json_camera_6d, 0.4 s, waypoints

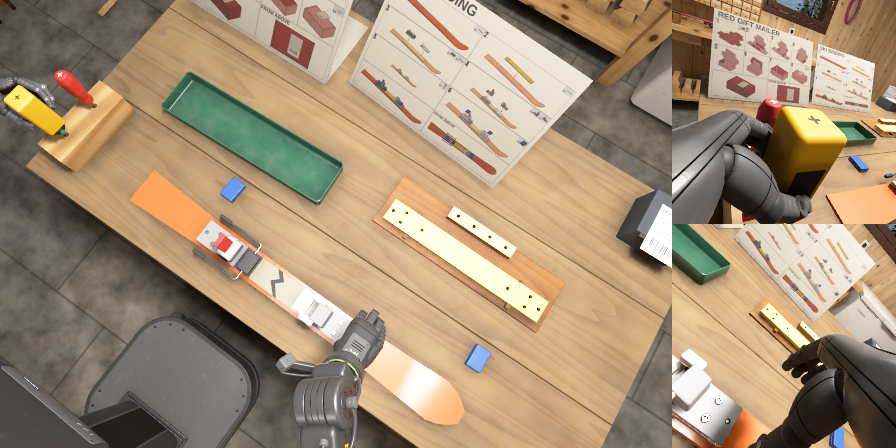R 28 199 795, -1 24 97, 57 -79 20, 76, tips 13 -5 104, 17 83 105, 3 84 105, -10 83 103, -23 82 89. L -577 -214 872, 67 62 40, -60 77 -19, 39, tips 13 -14 105, 18 -65 105, 4 -66 105, -10 -64 103, -23 -64 92. Base. Camera 972, 2 -23 -97
{"right": {"position": [0.028, 0.199, 0.795], "rotation": [-0.819, -0.560, 0.123, 0.573, -0.794, 0.201], "gripper": 0.076, "thumb": [0.013, -0.005, 0.104], "index": [0.017, 0.083, 0.105], "middle": [0.003, 0.084, 0.105], "ring": [-0.010, 0.083, 0.103], "little": [-0.023, 0.082, 0.089]}, "left": {"position": [-0.577, -0.214, 0.872], "rotation": [0.425, 0.112, -0.898, -0.604, 0.774, -0.189], "gripper": 0.039, "thumb": [0.013, -0.014, 0.105], "index": [0.018, -0.065, 0.105], "middle": [0.004, -0.066, 0.105], "ring": [-0.010, -0.064, 0.103], "little": [-0.023, -0.064, 0.092]}, "base": [0.000, 0.000, 0.000]}

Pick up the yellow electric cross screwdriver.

{"right": {"position": [0.028, 0.199, 0.795], "rotation": [-0.822, -0.557, 0.119, 0.570, -0.798, 0.197], "gripper": 0.076, "thumb": [0.013, -0.006, 0.105], "index": [0.017, 0.083, 0.105], "middle": [0.003, 0.084, 0.105], "ring": [-0.010, 0.083, 0.102], "little": [-0.023, 0.083, 0.089]}, "left": {"position": [-0.576, -0.214, 0.872], "rotation": [0.426, 0.112, -0.898, -0.604, 0.774, -0.190], "gripper": 0.021, "thumb": [0.017, -0.055, 0.087], "index": [0.017, -0.039, 0.097], "middle": [0.004, -0.051, 0.101], "ring": [-0.010, -0.058, 0.100], "little": [-0.023, -0.060, 0.092]}, "base": [0.000, 0.000, 0.000]}
